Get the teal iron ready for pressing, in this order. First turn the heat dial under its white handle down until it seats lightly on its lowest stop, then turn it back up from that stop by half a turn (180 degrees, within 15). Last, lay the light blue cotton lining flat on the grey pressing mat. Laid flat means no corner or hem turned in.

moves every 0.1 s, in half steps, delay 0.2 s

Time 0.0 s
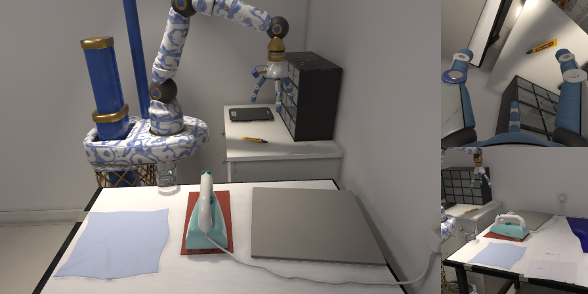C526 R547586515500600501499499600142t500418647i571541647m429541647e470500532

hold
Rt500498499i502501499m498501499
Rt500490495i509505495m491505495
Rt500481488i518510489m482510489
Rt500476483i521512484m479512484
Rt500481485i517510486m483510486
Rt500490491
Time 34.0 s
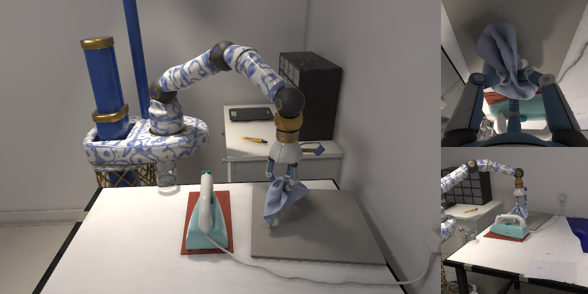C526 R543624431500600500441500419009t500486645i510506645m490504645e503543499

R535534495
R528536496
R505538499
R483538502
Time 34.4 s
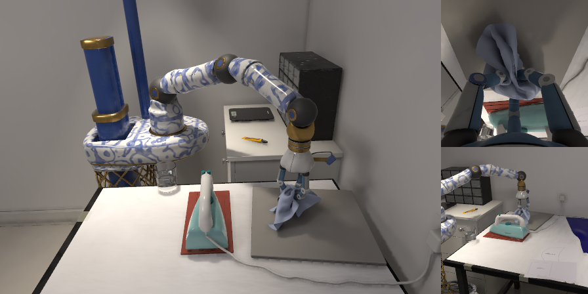C526 R551631431499600500441500419009t500486645i510506645m490504645e505554495

R469536505
R466534506
R465534505
R465534505
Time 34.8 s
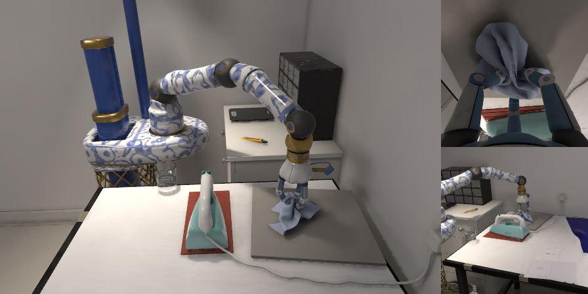C526 R548639431500600500441500419009t500486645i510506645m490504645e505552497

R475530504
R485524503
R493514500
hold
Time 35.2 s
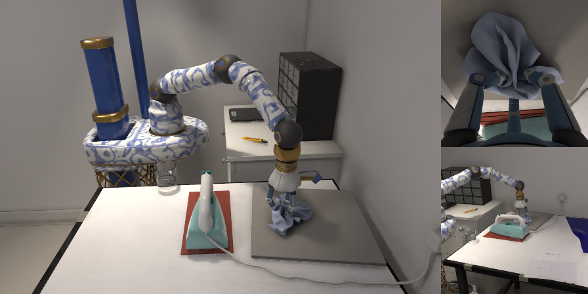C526 R542646432500600500441500419009t500486645i510506645m490504645e505551497

hold
R508498498
R520496498
R530496497
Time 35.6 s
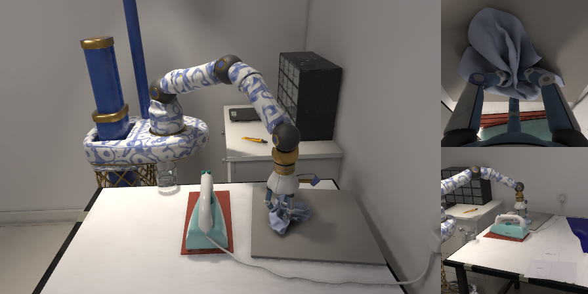C526 R542647432500600500441500419009t500486645i510506645m490504645e505551497

R535498495
R534502494
R528504496
R517502498
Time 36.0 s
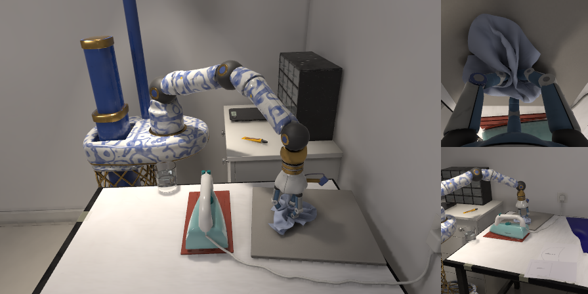C526 R548646431500600500441499419009t500486645i510506645m490504645e506557495

hold
hold
hold
R500502500t500505498i493496496m507497496
R502506501t500510496i488493493m513494493
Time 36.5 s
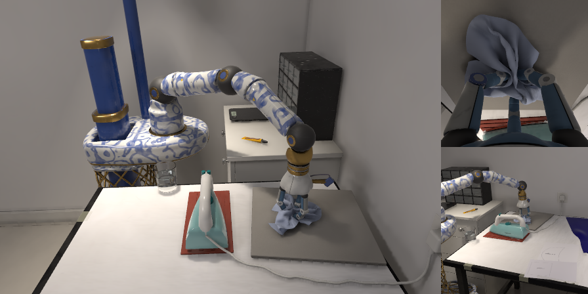C526 R550647431500600500441500419009t500486645i510506645m490504645e506559495

R503510499t500510495i487492492m514493492
R503508499t500510495i487492492
R503506499
hold
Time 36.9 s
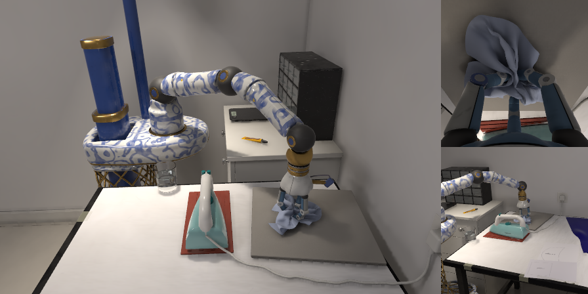C526 R551647431500600500441500419006t500488645i509506645m491504645e506560494

Rt500508496i488493493m512495493
R502504501t500503499i495497497m505499497
Rt500497501i503501501m497504501
Rt500494502i506503502m494505502
Rt500494502i507503502m493505503
Rt500495502i506503502m493506503
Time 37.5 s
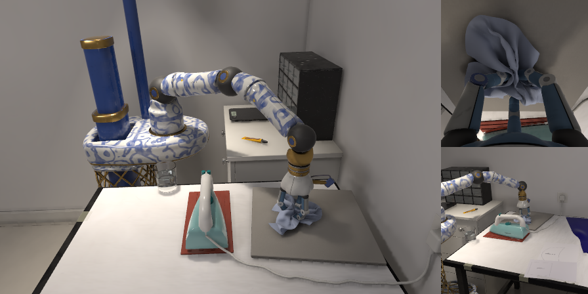C526 R551647431500600500441500419011t500485646i511507646m490505644e506560494

Rt500492501i509504501m489508503
R501504498t500491501i509504501m488508503
Rt500491501i509505501m487508503
R500506500t500491500i509505500m486508502
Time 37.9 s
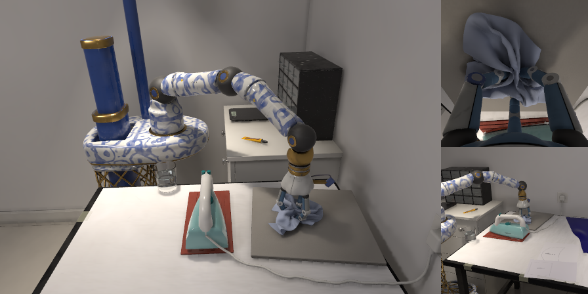C526 R552647431500600500441500419028t500477647i520511647m483510645e506560494

R500506500t500491500i508505500m485509502
Rt500491500i509505500m484509502
R500506500t500492500i508505500m484509502
R501506498t500493499i508504499m484509501
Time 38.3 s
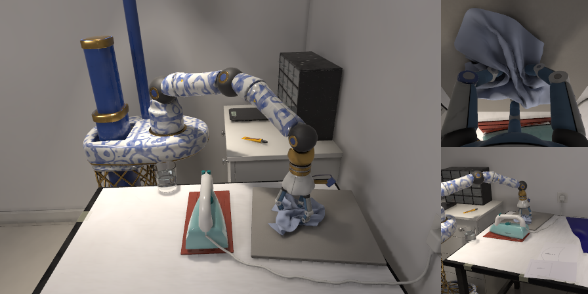C526 R552647431500600500441500419045t500468647i527516647m476515645e506561494

R501506498t500495500i508505499m483509501
Rt500499500i502501500m485508501
R500504500t500498501i501501501m483509501
Rm486507501
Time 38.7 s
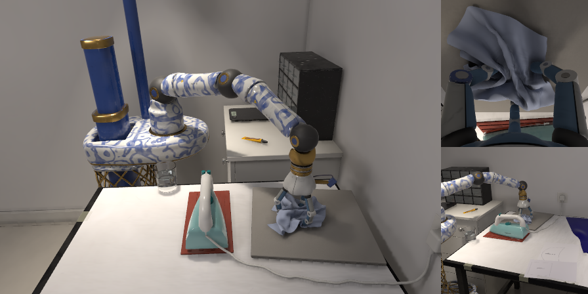C526 R553647431500600500441499419064t500462646i536520646m465521645e506561494

R501506498t500495500i503502500m485507500
R501506498t500495500
R501506498t500491500i506503500m489506500
R501504498t500492500i506503500m492504501
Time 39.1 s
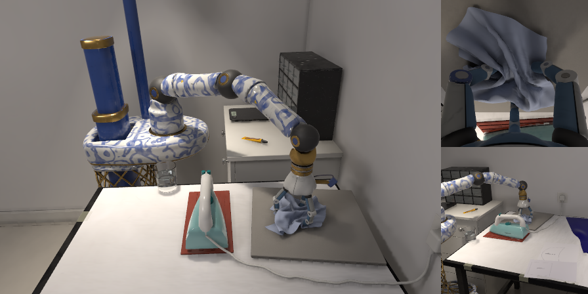C526 R553647431500600500441499419075t500458647i536521646m454526645e506562493

Rt500489499i509505500m493504500
R501506498i508504500m495503501
Rt500494500i506504500m493504500
R501506498t500498500i504502500
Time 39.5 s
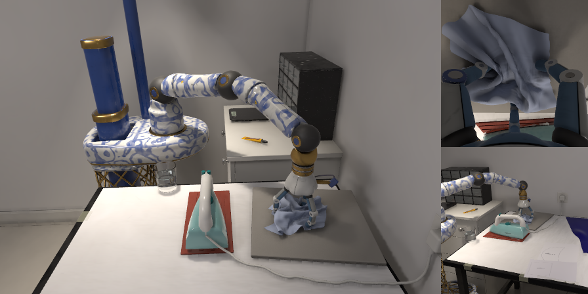C526 R554647430499600500441499419092t500447646i544525646m450529646e506563493

R501506498t500496501i505503500m492505500
hold
R501506498t500495500i506503500m492505500
R501506498t500496500i507504500m492505500
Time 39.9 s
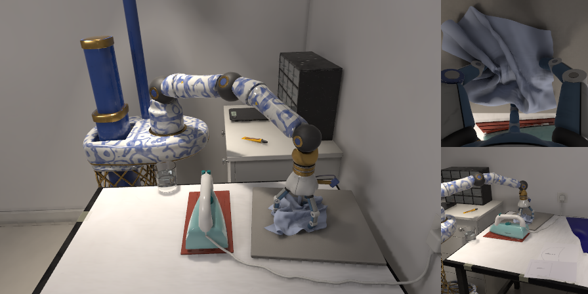C526 R554647430499600500441499419101t500443647i549528647m446531646e506564493

R501506498t500495500i507504500m492505500
R501506498t500494500i508504499m491505499
R501504498i504502500m493504499
R501504498t500493500i504502500m492505499
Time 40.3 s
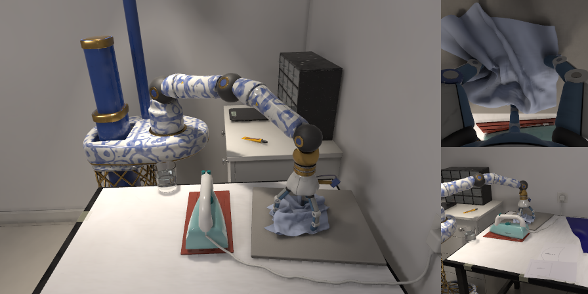C526 R555647430499600500441499419117t500437647i557533646m439535646e506565492

R503504499t500493499
R503506499t500490499i505503500m494504499
Rt500492499m497502499
R503504499t500490499i509505500m495503499
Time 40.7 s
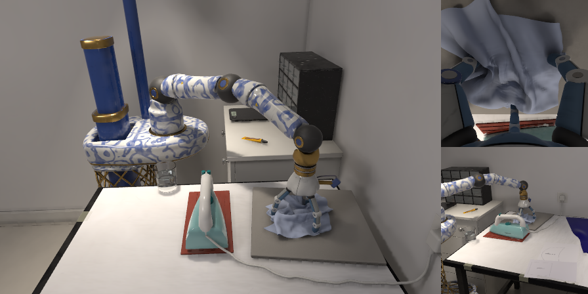C526 R555648430500600500441500419128t500430646i560535647m433539646e506565492

R503504499m498501500
R503506499t500491499i510505499m495502500
Rt500496500i506503499m498501501
R502504501t500495499i508504498m495502500
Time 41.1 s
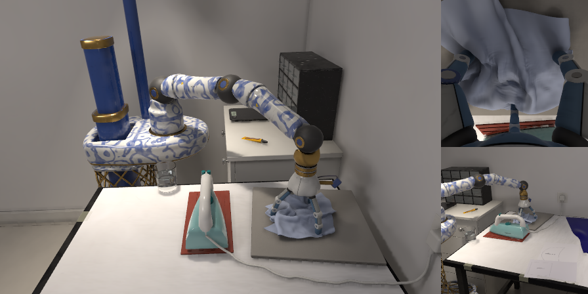C526 R556648430500600499441500419142t500418645i570541646m428542645e506566492

R503504499t500498500m497501500
R503506499t500496497i508504496m495503497
Rt500497498m496502497
Rt500498499i502501498
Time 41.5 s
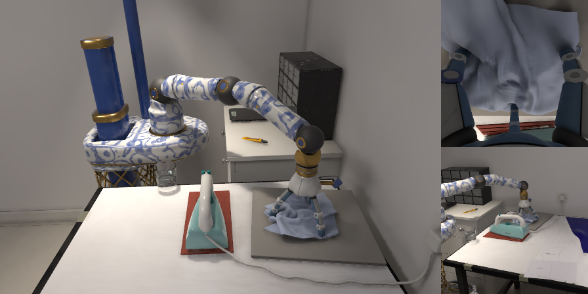C526 R556648430500600500441500419142t500414644i576544644m424543645e506567491

Rt500500501i497499501
Rt500502501m500500499
Rt500503501i497499501m502499501
Rt500503501i498499501m503499501
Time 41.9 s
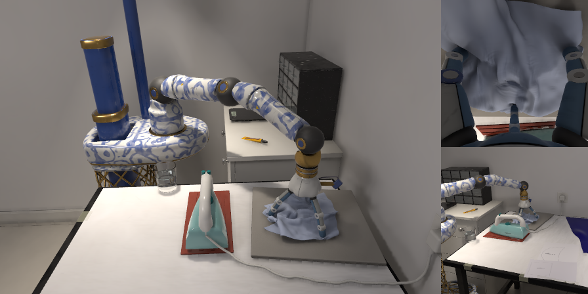C526 R556648430500600500441500419142t500413643i577545643m422545642e506567491

Rt500501500i497498502m502499501
Rt500503501i492495504m506497503
Rt500507503i487492506m511494505
R500504500t500509504i483490506m515492506
R500508500i486492505
R500512500t500504501i492495503m508496503
